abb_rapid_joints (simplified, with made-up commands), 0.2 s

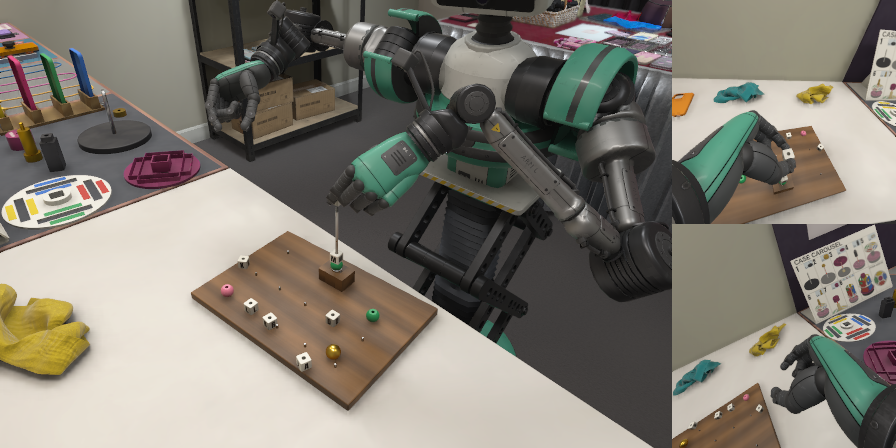R joints 143 90 -121 139 -127 56 -58, 492 -227 216, 54 61 -57, 75 -66 1, 18, tips 15 24 124, 15 70 125, 7 43 75, -10 40 66, -21 39 60. L joints 60 38 -35 125 51 -83 83, 492 34 183, 10 -64 -76, -99 -14 -1, 5, tips 15 -31 124, 16 -58 126, 7 -45 62, -10 -43 56, -22 -42 51. Torso joints 247. Camera 932 464 557, -58 -58 -57, -70 71 0
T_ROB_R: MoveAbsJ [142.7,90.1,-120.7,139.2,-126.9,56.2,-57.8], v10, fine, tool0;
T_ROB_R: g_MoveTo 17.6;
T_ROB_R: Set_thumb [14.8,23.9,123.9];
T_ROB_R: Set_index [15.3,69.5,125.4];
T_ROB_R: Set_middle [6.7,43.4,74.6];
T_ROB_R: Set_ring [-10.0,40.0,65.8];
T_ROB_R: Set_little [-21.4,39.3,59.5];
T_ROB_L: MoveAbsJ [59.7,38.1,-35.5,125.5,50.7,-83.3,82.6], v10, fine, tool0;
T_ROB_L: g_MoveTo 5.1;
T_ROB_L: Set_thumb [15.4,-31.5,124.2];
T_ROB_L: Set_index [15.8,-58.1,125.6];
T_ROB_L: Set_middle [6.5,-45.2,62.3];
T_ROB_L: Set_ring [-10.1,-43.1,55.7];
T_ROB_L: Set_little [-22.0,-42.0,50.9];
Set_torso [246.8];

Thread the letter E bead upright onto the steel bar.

T_ROB_R: g_MoveTo 18.1;
T_ROB_R: Set_thumb [15.0,23.9,124.0];
T_ROB_R: Set_index [14.9,69.1,125.4];
T_ROB_R: Set_middle [6.7,43.5,74.7];
T_ROB_R: Set_ring [-10.0,40.1,65.3];
T_ROB_R: Set_little [-20.7,39.3,59.7];
T_ROB_L: MoveAbsJ [59.6,38.1,-35.9,126.2,49.1,-84.1,84.4], v20, fine, tool0;
T_ROB_L: g_MoveTo 0.0;
T_ROB_L: Set_thumb [16.9,-42.5,121.2];
T_ROB_L: Set_index [17.9,-48.0,122.0];
T_ROB_L: Set_middle [6.5,-45.1,62.1];
T_ROB_L: Set_ring [-10.2,-43.4,55.5];
T_ROB_L: Set_little [-21.7,-42.0,51.0];
